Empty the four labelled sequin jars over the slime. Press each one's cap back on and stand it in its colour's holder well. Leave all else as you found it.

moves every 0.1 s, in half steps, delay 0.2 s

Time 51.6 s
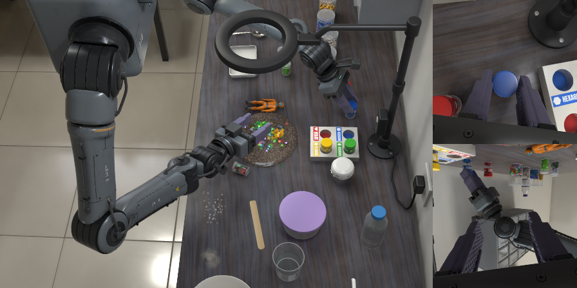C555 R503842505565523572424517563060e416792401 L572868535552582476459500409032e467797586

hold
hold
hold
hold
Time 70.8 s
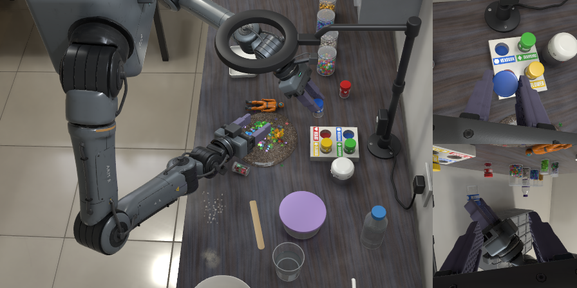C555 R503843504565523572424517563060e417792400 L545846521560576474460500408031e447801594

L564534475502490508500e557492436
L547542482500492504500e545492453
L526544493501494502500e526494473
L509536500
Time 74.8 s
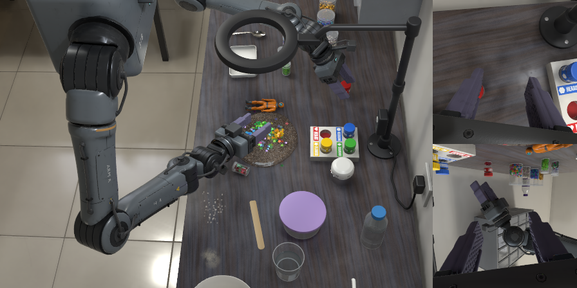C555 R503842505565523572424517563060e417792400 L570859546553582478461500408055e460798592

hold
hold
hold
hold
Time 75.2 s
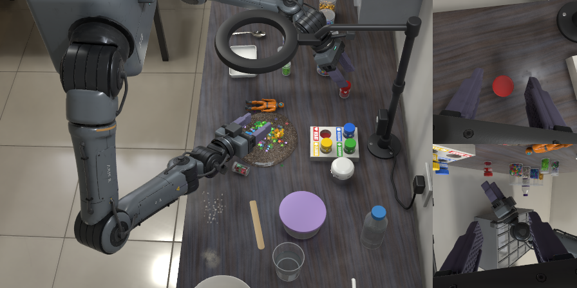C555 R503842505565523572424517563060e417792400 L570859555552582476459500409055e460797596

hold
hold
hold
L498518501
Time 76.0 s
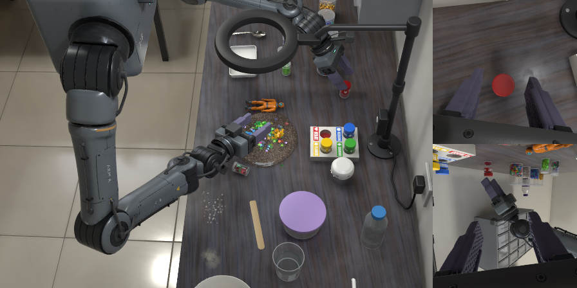C555 R503842505565523572424517563060e417792400 L570863555552582476459500409055e460797595

hold
hold
L500500500501500502460
L498500501501500502460
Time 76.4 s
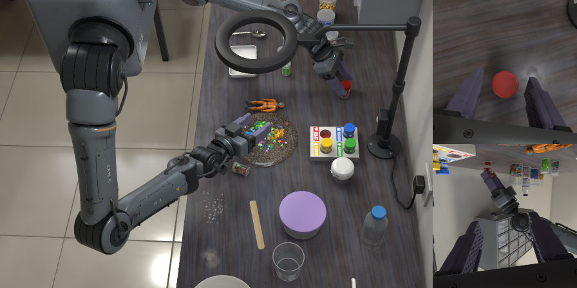C555 R503842505565523572424517563060e417792400 L570868555553582476459500409055e461797595

L500500500500500500460
L501500502500500500460
L500500500500500500465
hold
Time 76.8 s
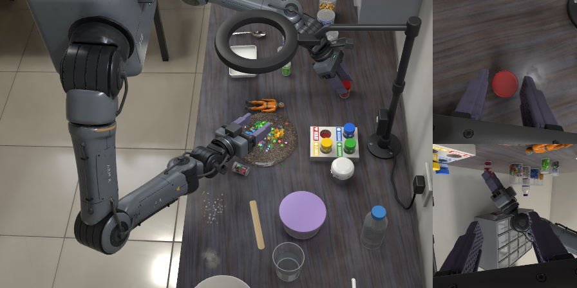C555 R503842505565523572424517563060e417792400 L570868555552582477459500409035e461797595

hold
hold
hold
hold
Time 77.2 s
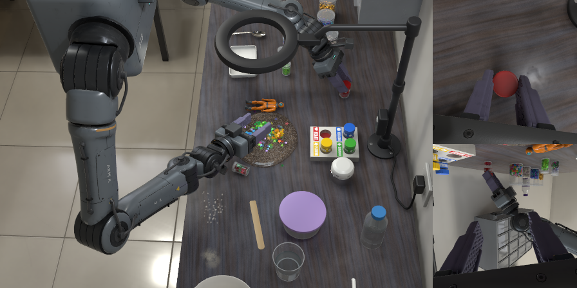C555 R503842505565523572424517563060e417792400 L570868555552582477459500409031e461797595

hold
hold
L500476500
L500448500
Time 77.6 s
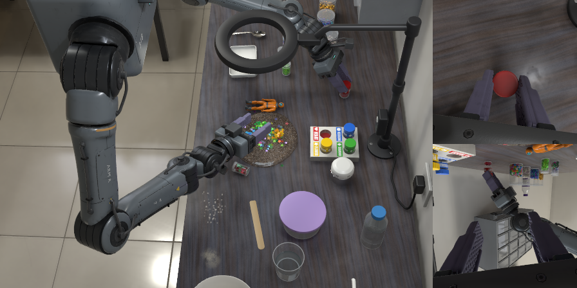C555 R503842505565523572424517563060e417792400 L570868555552582477459500409031e461797595

L494426497499502498500
L478418489
L452438473498502496500
L428464459496504493500e435510514
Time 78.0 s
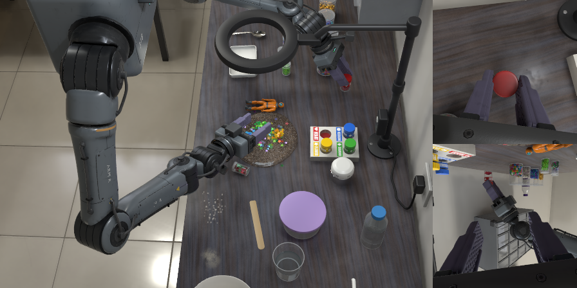C555 R503842505565523572424517563060e417792400 L569858554553582476458500409031e459796597

L414480453495506491500e422510514
R501502502 L413482451495506491500
R513508516 L416482452495504491500
R529514534 L418484453495504491500e429496515
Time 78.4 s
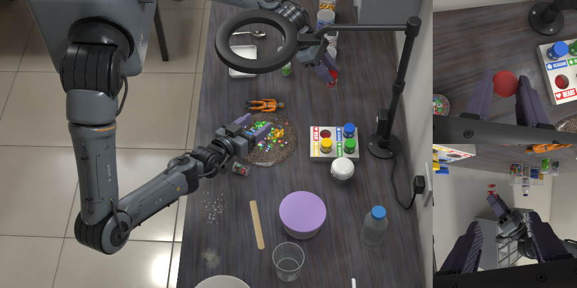C555 R503842505565523572424517563060e417792400 L555847547556579473456500410031e446798601

R543522552 L417484454495504491500e430494512
R551528561 L417484454494504492500e434490512
R552520563 L425488456496504493500e451488515
R546510557 L437492459497504495500e481484524
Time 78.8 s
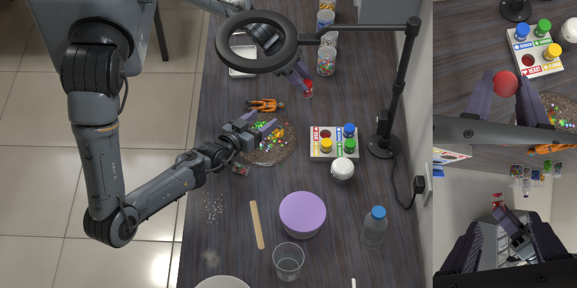C555 R509846511565522572424517563060e422796407 L536844536560574468453500412031e430797605

R538504546 L450496461e501486524
R530502536 L461498469e508492516
R516500521 L479500482e506498508
L494502494e503500501
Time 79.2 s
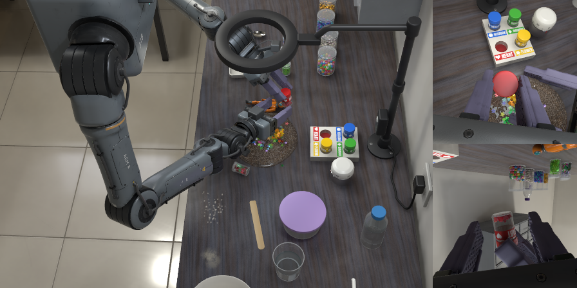C555 R519848524565522572424517563060e430801420 L521841527561571465451500413031e424794610

Le502500499
R501500497500500500460
R500500500500500500460
R500500500500500500460
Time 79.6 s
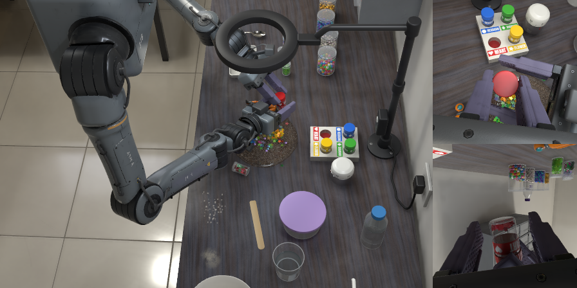C555 R521848527565523572424517563060e432802422 L519842524561571465451500413031e425793611

hold
R500500500500500500460
R500500500500500500463
L500498500
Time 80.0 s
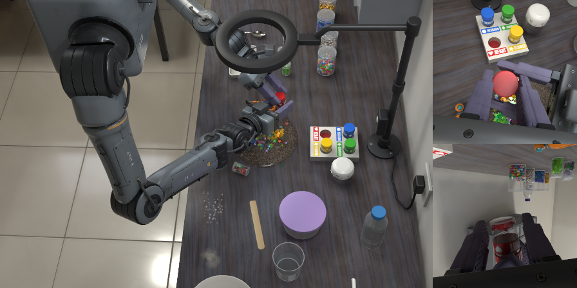C555 R521849527565523572424517563037e432802422 L519842524561571465451500413031e425793611

hold
R500500500
hold
hold
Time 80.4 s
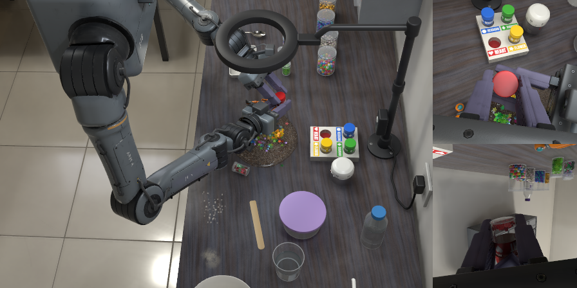C555 R521848527565522572424517563028e432802422 L519842524561571465451500413031e425793611

hold
hold
hold
hold
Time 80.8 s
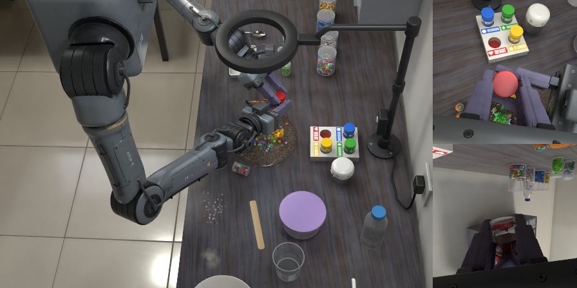C555 R521848527565523572424517563028e432802422 L519842524561571465451500413031e425793611

hold
hold
hold
R500502500 L498490501
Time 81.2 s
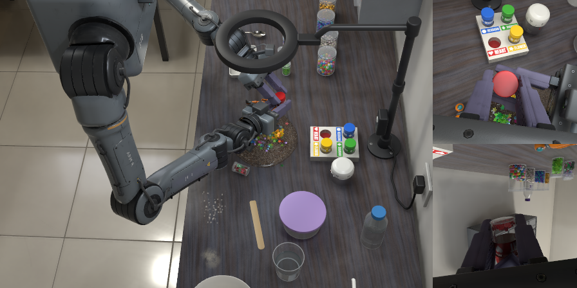C555 R521848527565523572424517563028e432802422 L519842524561571465451500413031e425793611

L496480502
R502506499 L496472502
R503504501 L495472503
R502504499 L495472503
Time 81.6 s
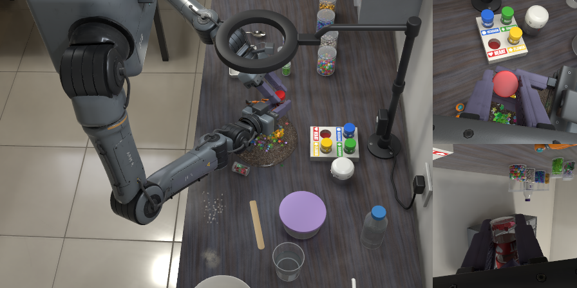C555 R521849527565523572424517563028e432802422 L518839524561571465451500413031e425793611

R500504500496500497500 L497474504
R500502496484494483500 L502480508
R501502493471490468500 L506484511
R502504487456484451500 L508486511
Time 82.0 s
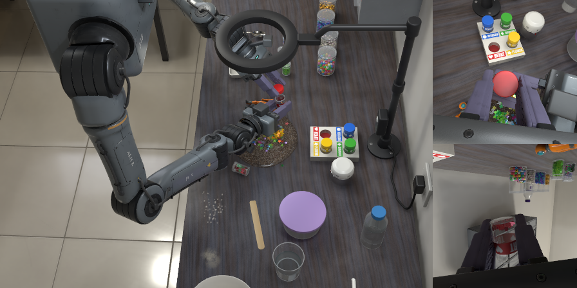C555 R521850527565523572424519563028e432802423 L517833525561571465451500413031e425792613

R500506484444480437500 L507488512
R500508479439480433500 L504494507
R501514477439480433500
R501518472439478433500 L500500500
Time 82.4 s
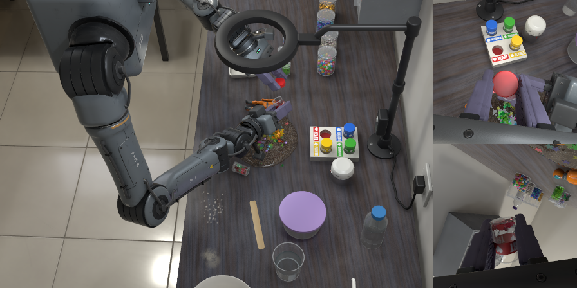C555 R522850524565523573433562541028e437800418 L519830528561571465451500413031e426790616

R504518469438478431500
R502518470438480431500e533482480
R499520469440480434500
R495514473448482441500
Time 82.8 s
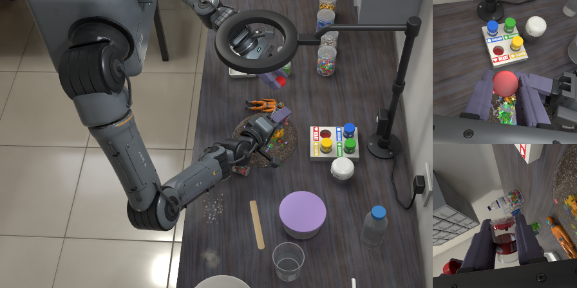C555 R522854519565523573467594500028e444796413 L519830528561571465451500413031e426790616

R491508478456484451500
R484504479460486455500
R484502479461486457500
R483504480461486457500
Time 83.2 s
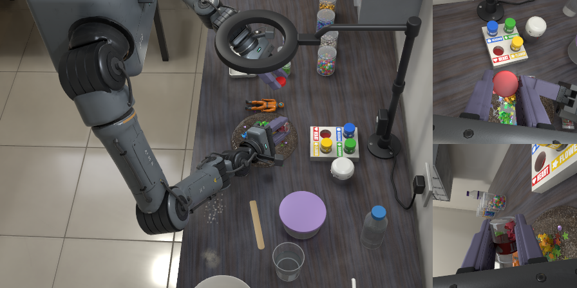C555 R521857512565523572520587454028e449793409 L519830528561571465451500413031e426790616

R483502482463488456500
R483502482464488458500
R483502482463488461500
R489502483469490467500
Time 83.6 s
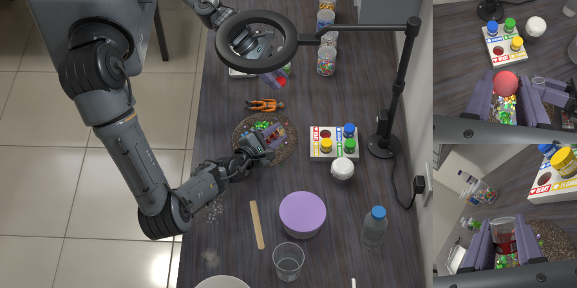C555 R517858507565523572551558436028e450791406 L519830528561571465451500413031e426790616

R492502489479492477500
R494502494489496488500
R497500499499500498500
R502498508517504518500
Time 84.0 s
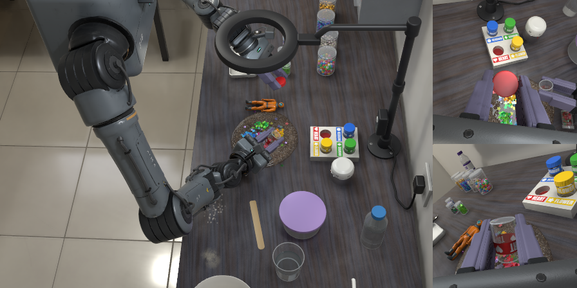C555 R515858504565523572567527431028e452789403 L519830528561571465451500413031e426790616

R507494517533510537500
R506492524549516553500
R506492528560520566500e485514515
R510490531563522571500e486514516
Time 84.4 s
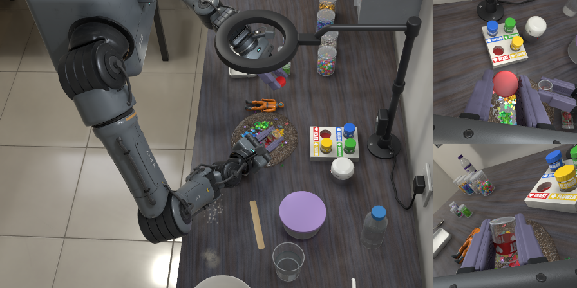C555 R515858505565523573560543433028e450789404 L519830528561571465451500413031e426790616

R511488530563522571500e482516517
R510486531563522571500e478516518
R508484532563522571500e478516518
R510482531563522571500e479516520 L499504498498500496500
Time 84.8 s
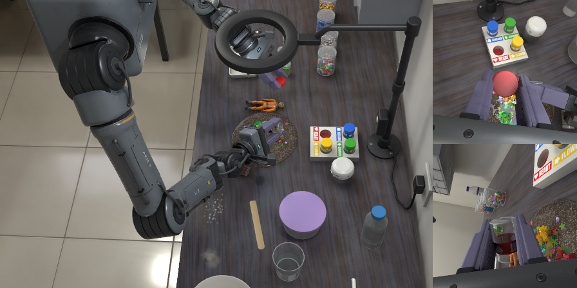C555 R517855512565523573514590459028e447793407 L519830528561571465451500413031e426790616

R510480531563522571500 L497510495495500491500
R510482531565522572500 L494514492493500488500
R508486528565522572500 L493518490492500484500
R507490526563522571500 L494518492491500482500
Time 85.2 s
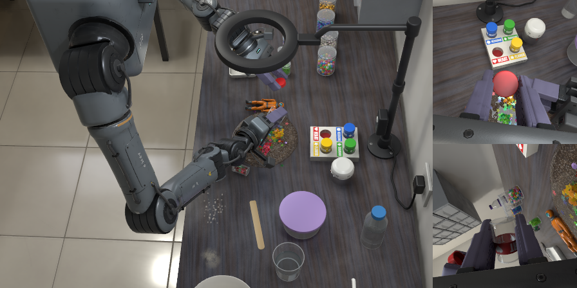C555 R519851519565523573459591508028e442796412 L519831527563568464451500413031e425790616

R508492523562522569500 L493518490491500482500
R505496518551518557500 L494514494492500486500
R504498512536512542500 L495508496495500491500
R503498505520506521500 L497504499497500495500
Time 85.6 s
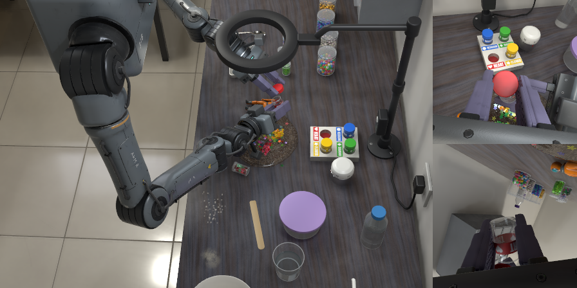C555 R521849525565523572426542553028e435800419 L517835525571557460451500413031e420790615

R503498501506502506500
hold
R500500500
hold
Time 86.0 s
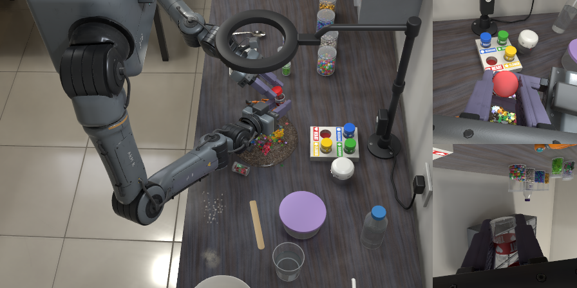C555 R521849527565523572424517563028e433801422 L517836525574553458451500413031e418790615

hold
hold
hold
hold
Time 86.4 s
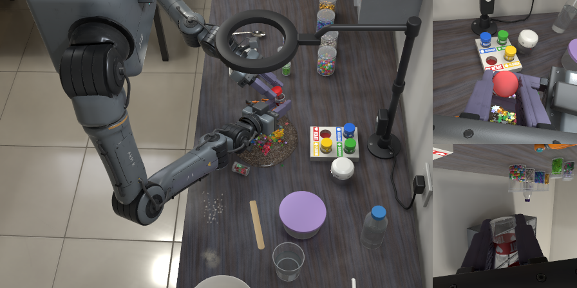C555 R521849527565523572424517563028e433801422 L516836525574553458451500413031e418790615

hold
hold
hold
hold
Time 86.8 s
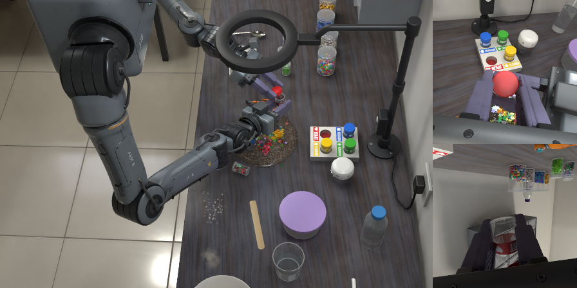C555 R521849527565523572424517563028e433801422 L516836525574553458451500413031e418790615

hold
hold
hold
hold
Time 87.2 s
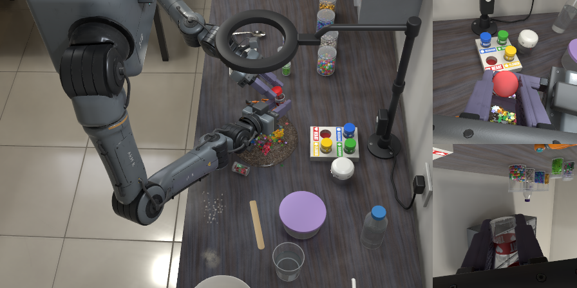C555 R521849527565523572424517563028e433801422 L516836525574553458451500413031e418790615

hold
hold
hold
hold
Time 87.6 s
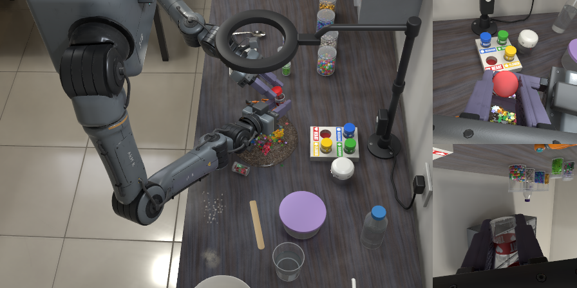C555 R521849527565523572424517563028e433801422 L516836525574553458451500413031e418790615

hold
hold
hold
hold
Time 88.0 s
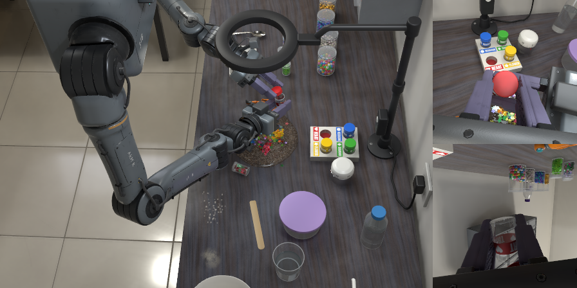C555 R521849527565523572424517563028e433801422 L516836525574553458451500413031e418790615

hold
hold
hold
hold
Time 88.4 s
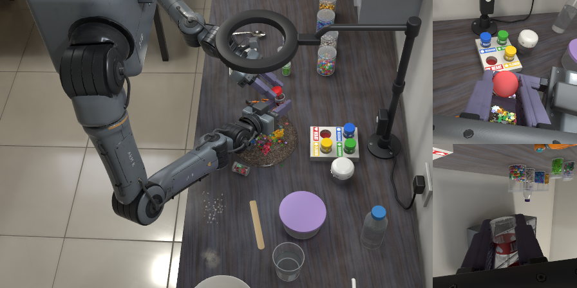C555 R521849527565523572424517563028e433801422 L516836525574553458451500413031e418790615

hold
hold
hold
hold
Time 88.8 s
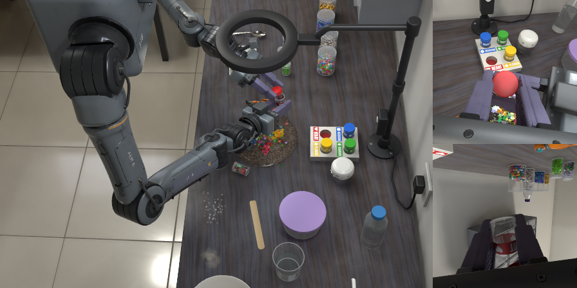C555 R521849527565523572424517563028e433801422 L516836525574553458451500413031e418790615

hold
hold
hold
hold
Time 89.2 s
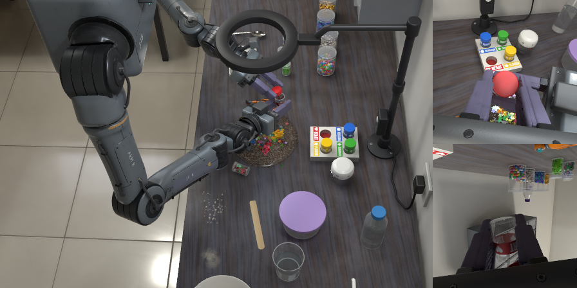C555 R521849527565523572424517563028e433801422 L516836525574553458451500413031e418790615

hold
hold
hold
hold
